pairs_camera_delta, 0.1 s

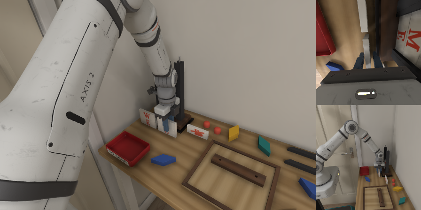R 46 90 748, 8 84 54, 62 -46 63, 26. Base. Camera 526, -8 -84 -54

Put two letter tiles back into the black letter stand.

position x=+0 y=+5 z=+3 rotation rx=+0.4 ry=+0.1 rz=-0.2 | base forward=+0 left=+0 turn_left=+0.0
